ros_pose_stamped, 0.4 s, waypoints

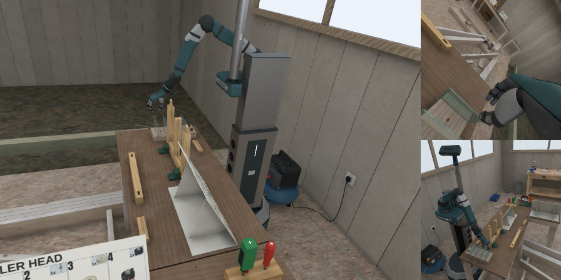R 171 564 184, 14 -1 -99, 3 100 0, 26, tips 15 27 124, 21 68 125, 4 67 125. Base. Camera -1482 877 929, 80 -34 -49, -34 -94 9
pose: {position: {x: 0.1705, y: 0.5638, z: 0.1840}, orientation: {x: 0.013, y: 0.998, z: -0.003, w: 0.068}}
gripper: {position: 0.0258}
thumb: {thumb_x: 0.0152, thumb_y: 0.0266, thumb_z: 0.1244}
index: {index_x: 0.0210, index_y: 0.0675, index_z: 0.1253}
middle: {middle_x: 0.0042, middle_y: 0.0673, middle_z: 0.1251}
base: {forward: 0.0000, left: 0.0000, turn_left: 0.000}

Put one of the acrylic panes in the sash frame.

pose: {position: {x: 0.1698, y: 0.5640, z: 0.1641}, orientation: {x: 0.013, y: 0.998, z: -0.001, w: 0.066}}
gripper: {position: 0.0256}
thumb: {thumb_x: 0.0152, thumb_y: 0.0264, thumb_z: 0.1244}
index: {index_x: 0.0210, index_y: 0.0671, index_z: 0.1252}
base: {forward: 0.0001, left: 0.0000, turn_left: 0.000}
